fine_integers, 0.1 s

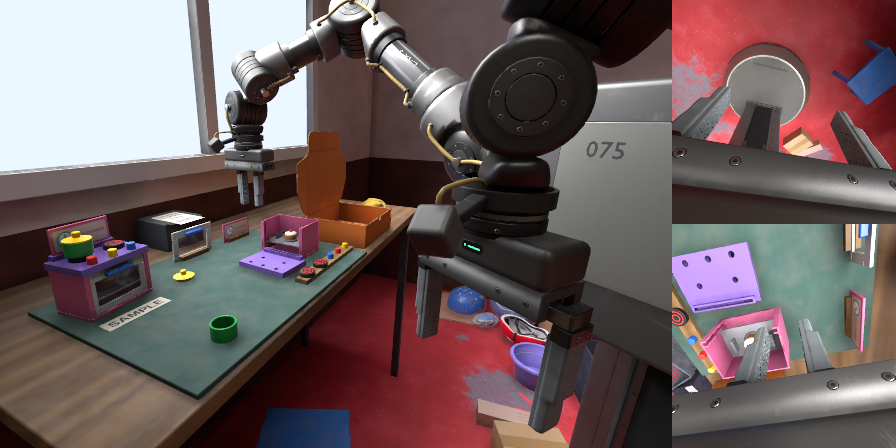R 348 -680 944, -1 0 -100, 59 -81 0, 32. L 315 -39 931, 0 0 -100, 0 -100 0, 110. Camera 537 125 1122, -44 -85 -28, -89 46 2
34822,-68041,94367,-29830,-9752,97,3210,31469,-3863,93070,-31410,-15,-9,11000

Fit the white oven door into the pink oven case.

41169,-69755,92820,-29869,-9719,36,3210,31446,-3860,93081,-31413,-10,5,11000
